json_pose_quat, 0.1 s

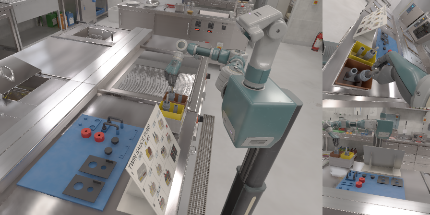R 229 -531 221, 2 1 -100, 55 84 2, 3, tips 16 36 124, 24 55 126, 6 53 126, -10 42 59, -21 41 53. Base. Camera 471 681 892, -13 -82 -57, -99 10 8
{"arm": {"position": [0.229, -0.531, 0.221], "rotation": [0.006, 0.287, 0.958, 0.008], "gripper": 0.003, "thumb": [0.016, 0.036, 0.124], "index": [0.024, 0.055, 0.126], "middle": [0.006, 0.053, 0.126], "ring": [-0.010, 0.042, 0.059], "little": [-0.021, 0.041, 0.053]}, "base": [0.000, 0.000, 0.000]}

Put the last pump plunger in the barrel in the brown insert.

{"arm": {"position": [0.228, -0.531, 0.208], "rotation": [0.005, 0.287, 0.958, 0.007], "gripper": 0.000, "thumb": [0.016, 0.043, 0.122], "index": [0.022, 0.050, 0.124], "middle": [0.006, 0.051, 0.125], "ring": [-0.010, 0.042, 0.058], "little": [-0.021, 0.041, 0.052]}}
